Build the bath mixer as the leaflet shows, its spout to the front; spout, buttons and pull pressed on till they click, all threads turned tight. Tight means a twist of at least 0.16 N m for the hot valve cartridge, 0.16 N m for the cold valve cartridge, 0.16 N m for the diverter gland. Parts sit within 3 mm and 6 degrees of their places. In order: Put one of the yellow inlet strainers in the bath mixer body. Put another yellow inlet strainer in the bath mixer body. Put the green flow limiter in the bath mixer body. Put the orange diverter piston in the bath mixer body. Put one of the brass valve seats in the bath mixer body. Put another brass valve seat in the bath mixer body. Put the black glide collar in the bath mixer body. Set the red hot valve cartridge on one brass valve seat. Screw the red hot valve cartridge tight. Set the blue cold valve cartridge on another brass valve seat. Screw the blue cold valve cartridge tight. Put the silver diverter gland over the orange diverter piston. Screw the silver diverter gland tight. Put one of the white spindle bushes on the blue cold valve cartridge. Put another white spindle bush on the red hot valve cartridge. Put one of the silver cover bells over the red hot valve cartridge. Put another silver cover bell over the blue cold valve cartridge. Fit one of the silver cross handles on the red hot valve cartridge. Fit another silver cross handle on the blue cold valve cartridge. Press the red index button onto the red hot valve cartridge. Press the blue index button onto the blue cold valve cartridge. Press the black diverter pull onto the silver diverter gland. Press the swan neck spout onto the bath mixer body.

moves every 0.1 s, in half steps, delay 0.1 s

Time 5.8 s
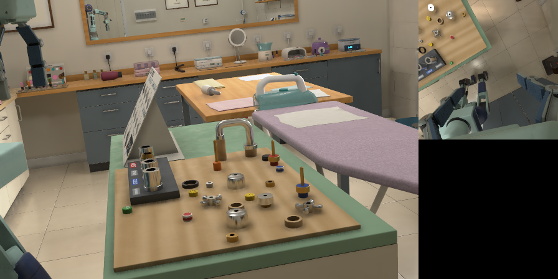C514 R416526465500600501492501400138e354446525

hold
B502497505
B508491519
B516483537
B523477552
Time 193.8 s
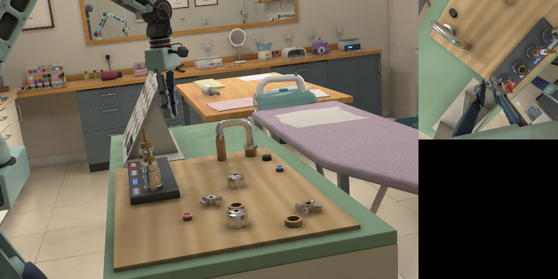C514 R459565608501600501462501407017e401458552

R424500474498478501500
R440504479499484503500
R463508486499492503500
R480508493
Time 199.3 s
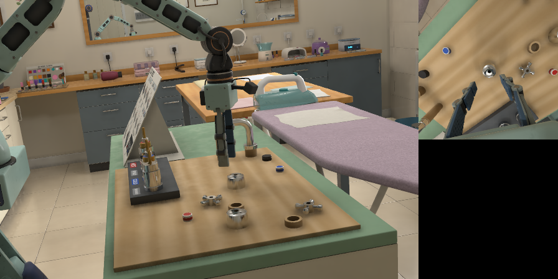C514 R504589550499600501474500403066e430475533

R516520487
R506508494
R503502498499500498500
hold
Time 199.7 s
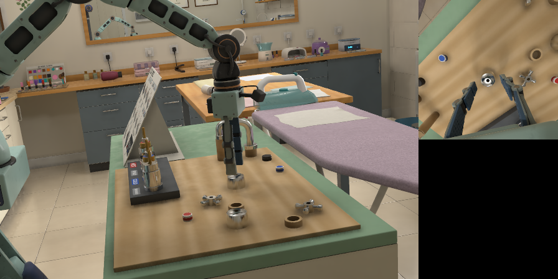C514 R506591548500600500474500403066e432477533

hold
hold
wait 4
R499510503
R499522503
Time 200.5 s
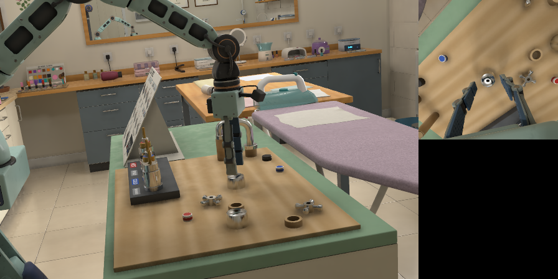C514 R506592549500600500474500403066e432478533

R499532503
R500534500
R500528500
R500520500
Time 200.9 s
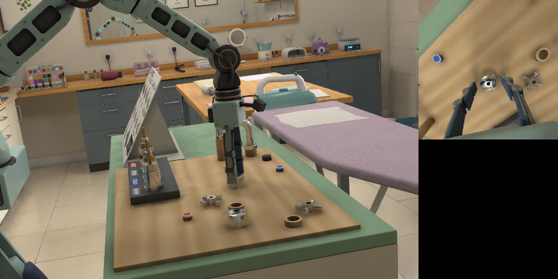C514 R506599549500600500474500403066e434480533

R500510500
hold
hold
R500500500500500500470
hold
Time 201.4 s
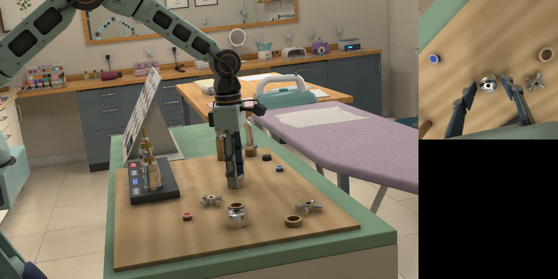C514 R506600549500600500474500403066e435481534

hold
hold
hold
hold
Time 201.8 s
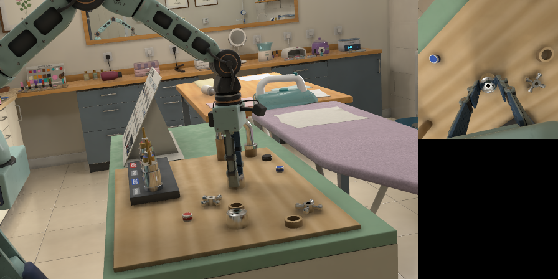C514 R506600549500600500474500403044e435481534

hold
hold
R489484509
R477468520
R458454540
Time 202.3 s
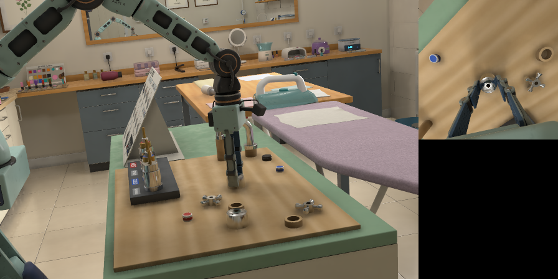C514 R504598550500600500474500403044e432478534

R442448553
R433446560
R432450559
R433452560
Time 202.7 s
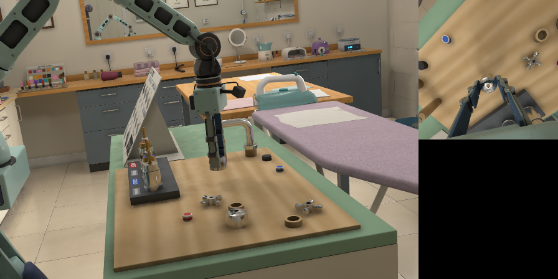C514 R492587561501600500474500403044e420467539

R433454560
R430452564
R429454562
R429456562
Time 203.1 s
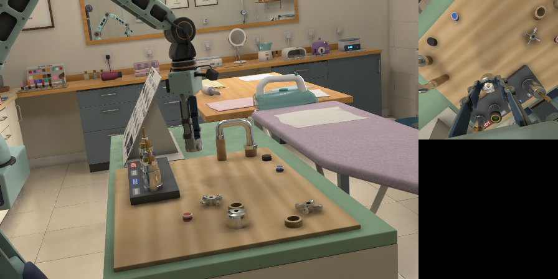C514 R477577574501600500474500403044e408459542

R428458563
R429460565
R429462565
R427464566501500502500
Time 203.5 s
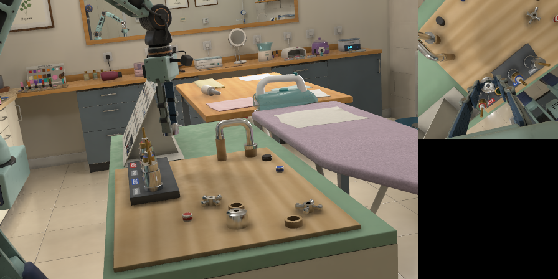C514 R461568588501600500474500403044e398454544

R429470565
R439482555
R454496544
R472508527
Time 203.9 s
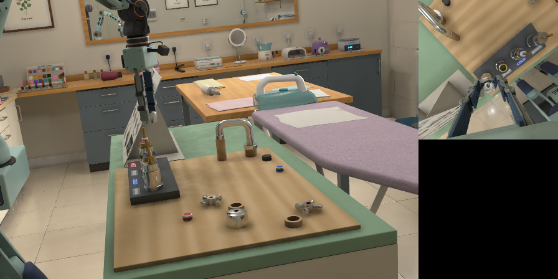C514 R447563600500600500474500403044e392452546

R486512512
R495508503
hold
R500500500
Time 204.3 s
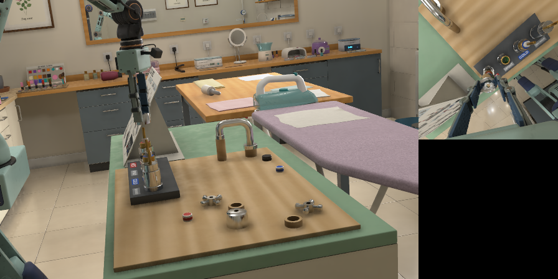C514 R444565603500600500474500403044e392452547

hold
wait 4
R499512498
R499524498
R502530499
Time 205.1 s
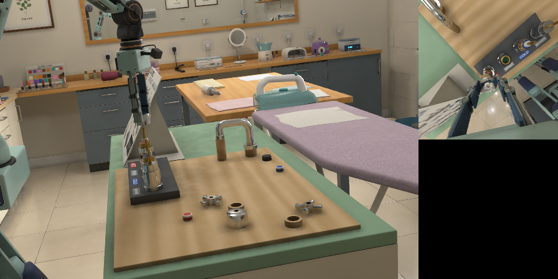C514 R444567603500600500474500403044e393453547

R502530499
R499528498e514508501
R499522498
R501518497
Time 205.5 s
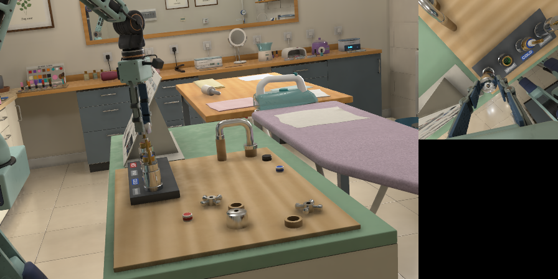C514 R444573603500600500474500403044e395455548

R500516500
hold
hold
hold
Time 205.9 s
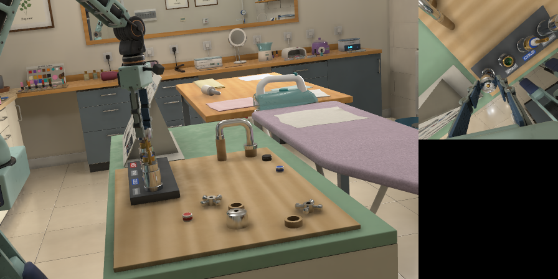C514 R444576603500600500474500403044e396455549

R500520500
R500538500
R500536500
R500518500
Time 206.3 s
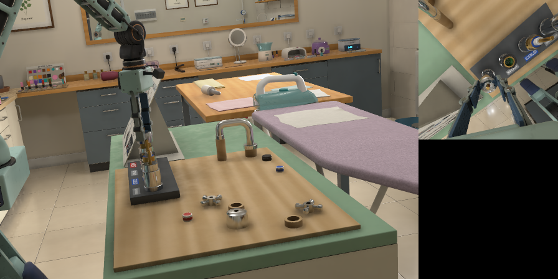C514 R444581603500600500474500403044e399457551

hold
hold
R501500502500500500514
hold
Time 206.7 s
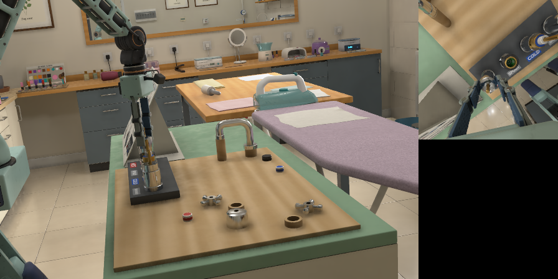C514 R444582603500600500474500403044e399457551

hold
hold
hold
hold
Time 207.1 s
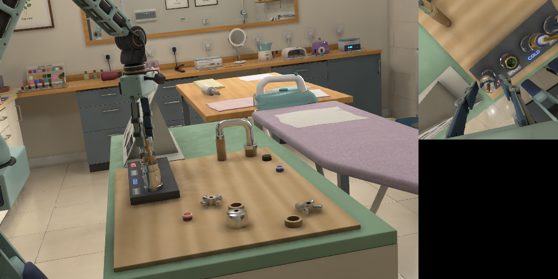C514 R444582603500600500474500403058e399457551

R500478500500500500508
R502454495
R511430478
R521426456
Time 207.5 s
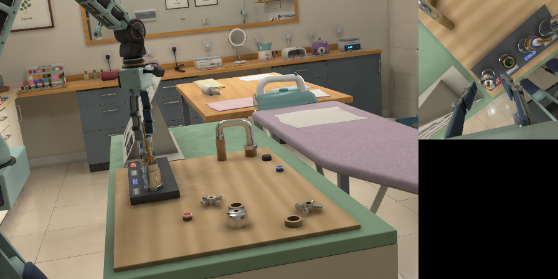C514 R445573601500600500474500403066e395454548

R535440432
R543464414
R547486407
R549498404
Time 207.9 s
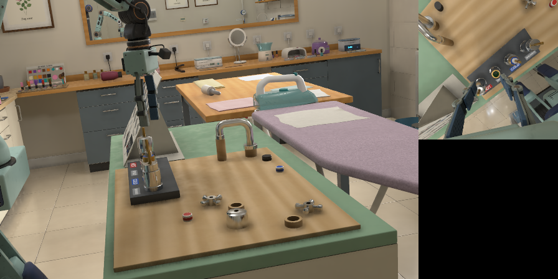C514 R454564584500600500474500403066e392451539

R549506404
R549510404
R549514406
R549516406
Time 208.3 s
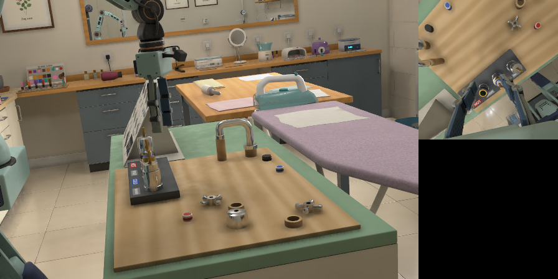C514 R465566564499600501474501403066e395451534

R550520405
R549522406
R548524405
R547526407
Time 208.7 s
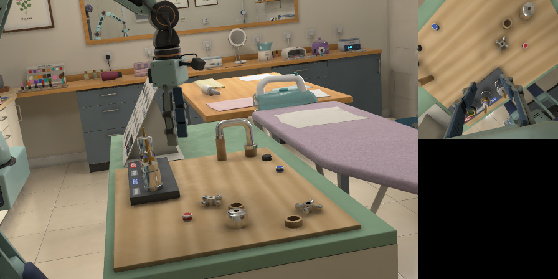C514 R475571543499600501474501403066e403454529

R545528408
R549528406
R548530409
R547532407
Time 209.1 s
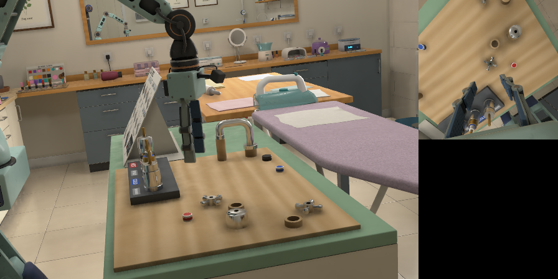C514 R486577523499600501474501403066e412460523

R546532410
R547534407
R544536411
R543536414
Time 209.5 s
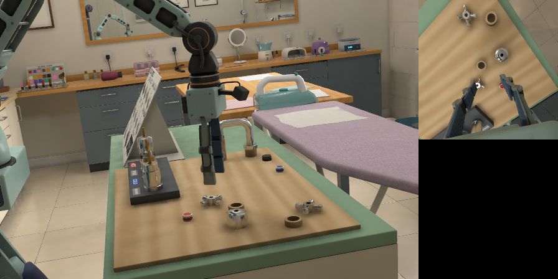C514 R496585504499600501474501403066e423468515

R538532428
R531528444
R521520463
R512514480
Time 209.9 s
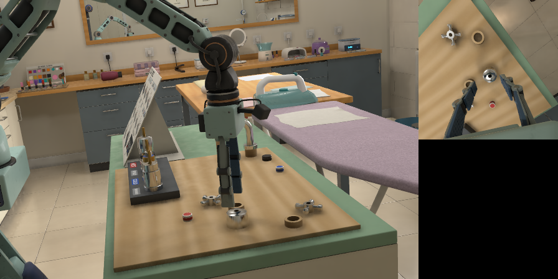C514 R502591491499600501474501403066e429476508

R504506491
hold
hold
hold
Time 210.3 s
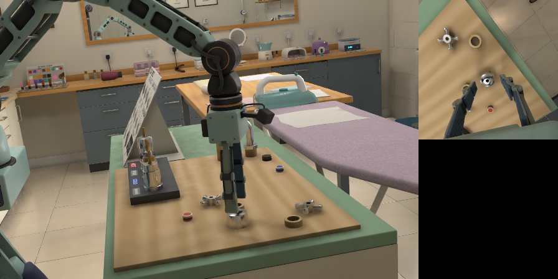C514 R503591490500600501474501403066e430477508

hold
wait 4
R501512502
R500524504
R500532504
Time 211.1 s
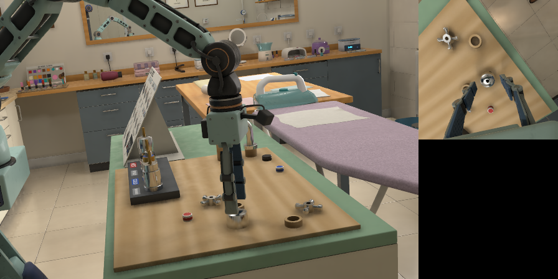C514 R503594490500600501474501403066e431478508

R501532502
R500528500
R500520500
R500510500
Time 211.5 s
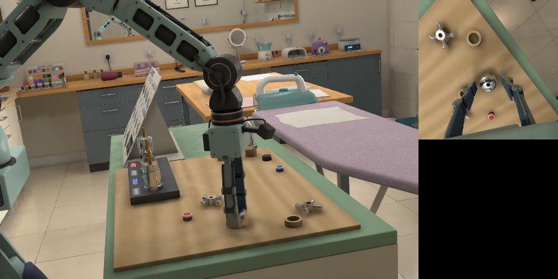C514 R503600490500600501474501403066e433480508

hold
hold
R500500500500500500470
hold
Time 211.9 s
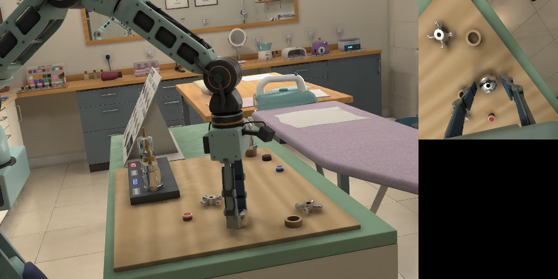C514 R503600491500600501474501403065e433480508

hold
hold
hold
hold
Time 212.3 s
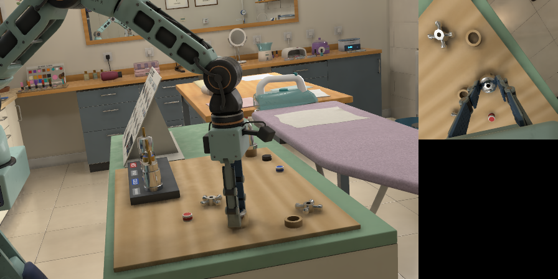C514 R503600491500600501474501403044e433480508

hold
hold
R492482511
R484462525500500500490
R467446548
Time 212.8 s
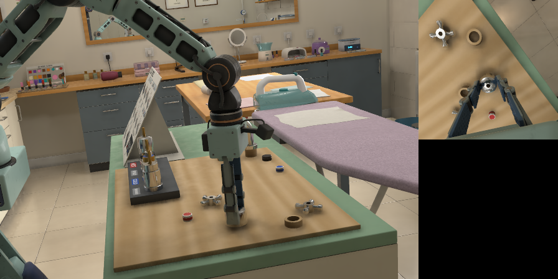C514 R501597493500600501474501404044e431477509

R451442569
R445442581
R443448582
R441452583
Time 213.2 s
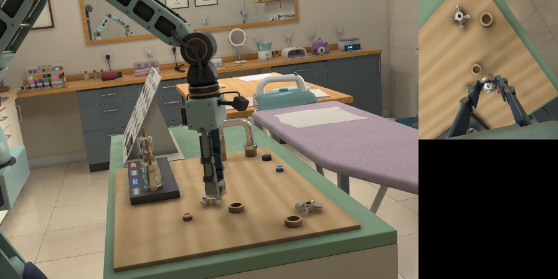C514 R490585509501600500474500403044e418464518

R443454582
R442454585
R440454586
R440456586
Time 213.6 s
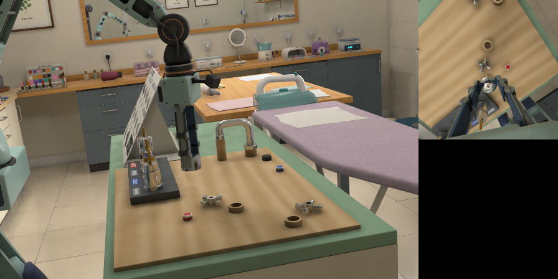C514 R477575527501600500474500403044e404455525

R442460585
R440464586
R439464587
R440468589
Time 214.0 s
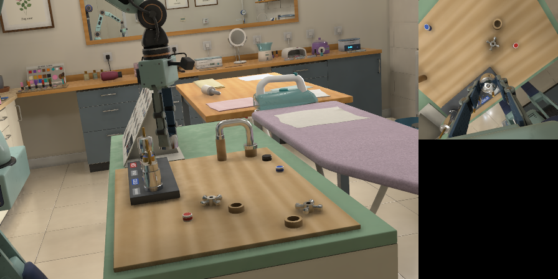C514 R464566545500600500474500403044e391449529

R440474589
R448486575
R459498557
R477508536
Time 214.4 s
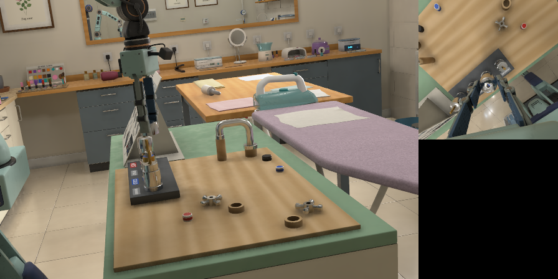C514 R453563561500600499474500403044e384447531

R489514518
R497510506
hold
hold
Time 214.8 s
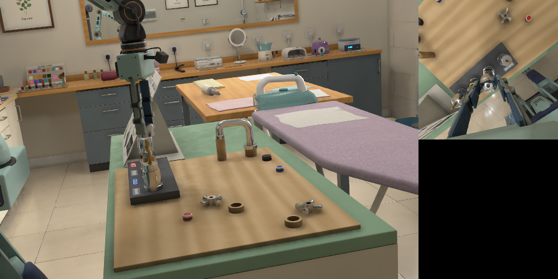C514 R451565564500600500474500403044e385448532

hold
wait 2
R500512500
R499524498
R499530498
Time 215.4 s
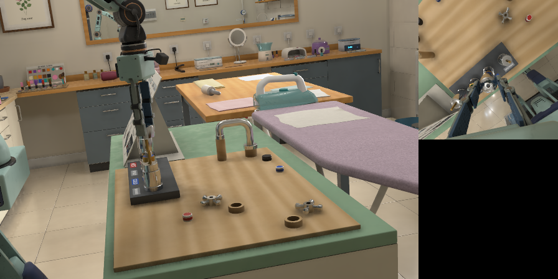C514 R451568564500600500474500403044e386448532

R499528498
R499526498
R500522500
R500518500
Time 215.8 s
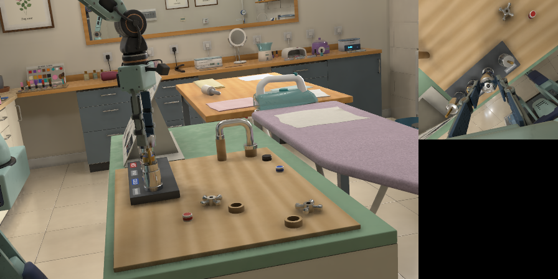C514 R451573563500600500474500403044e389449533

R500516500
R500510500
hold
hold
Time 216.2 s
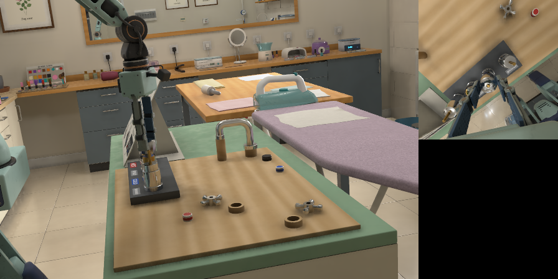C514 R451576563500600500474500403044e390450534

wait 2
R500520500
R500538500
R500534500
R500518500
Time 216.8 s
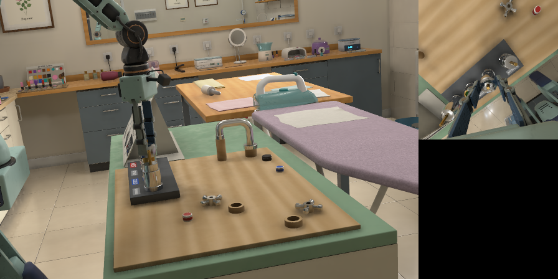C514 R451581563499600500474500403044e394451535

hold
hold
hold
R500500500500500500514
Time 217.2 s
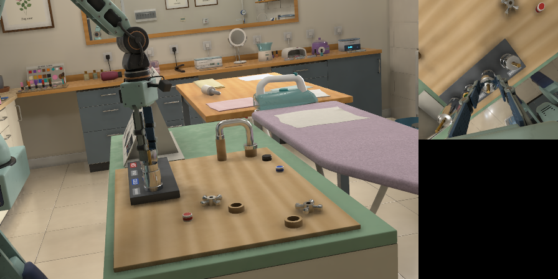C514 R451582563500600500474500403044e394451535

hold
hold
hold
hold
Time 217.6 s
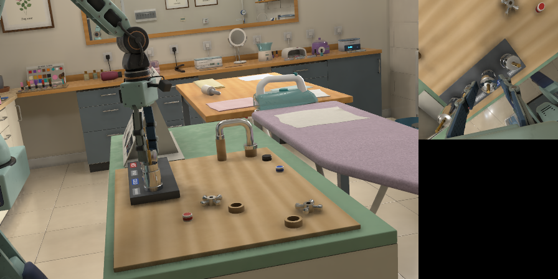C514 R451582563500600500474500403058e394451535

hold
R499480498500502500520
R503456496500506500500
R515434482500516500500
R530430467500522500500
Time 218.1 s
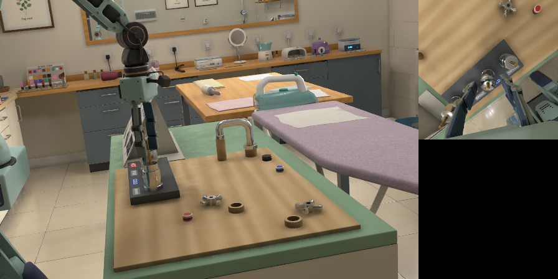C514 R452576563500600500471500404075e390449533

R547450449500524500500
R561478436500524500500
R566504429501524502500
R567522428500526500500
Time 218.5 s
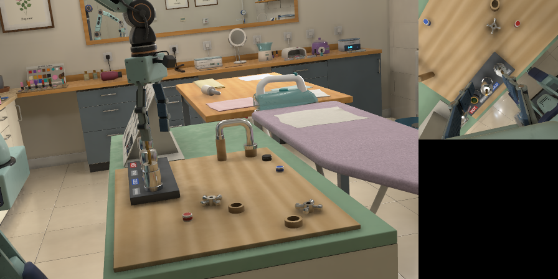C514 R462567551500600500454500411078e393450531

R564534430497526499500
R561542434497524499500e561526486
R559548437499524498500
R556554437501526497500
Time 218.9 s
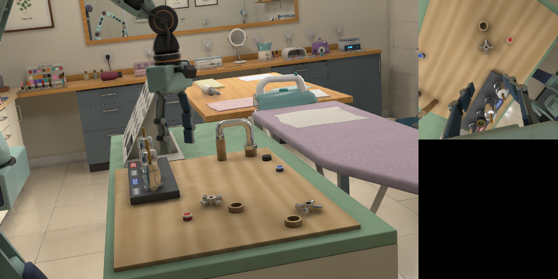C514 R476575537499600500438500421078e406456528

R553558443499524498500
R549562448499524498500
R539560460499520498500
R526550472499514498500
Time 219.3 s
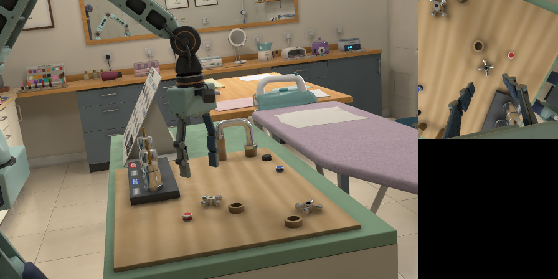C514 R487588525499600500425499434078e419465526

R513536486499508498500
R506522494
R502510499
hold
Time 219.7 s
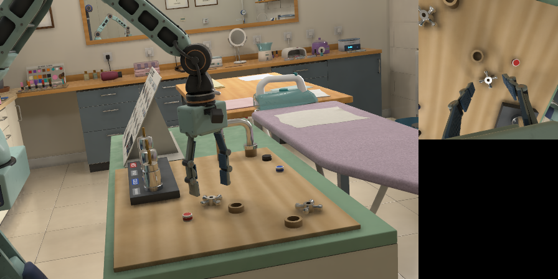C514 R490595522500600500422500438078e423468526

hold
hold
hold
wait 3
R500512500
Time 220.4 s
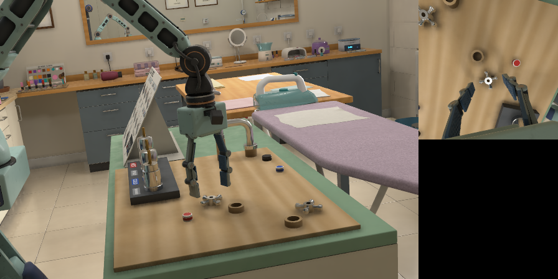C514 R490595522500600500422500438078e423468526

R499522503
R499524503
R500520500
R500518500502502499500
